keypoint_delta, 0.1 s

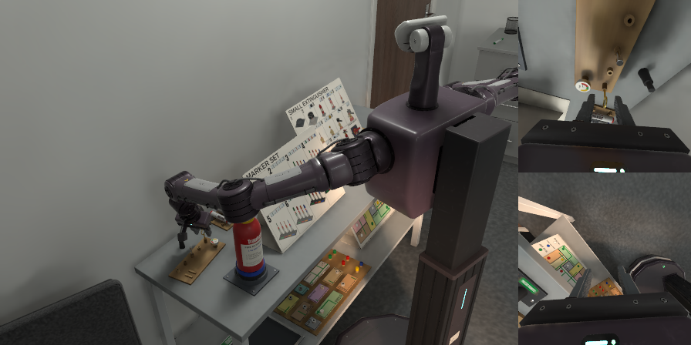R 695 1036 1659, 1 100 0, 36 -1 -93, 48. L -262 1022 1228, 14 91 40, -95 0 32, 36. Base. Camera 1084, -4 54 84, 100 7 0

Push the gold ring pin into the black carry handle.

R500500500 L500500500532500489468500511 B500500500
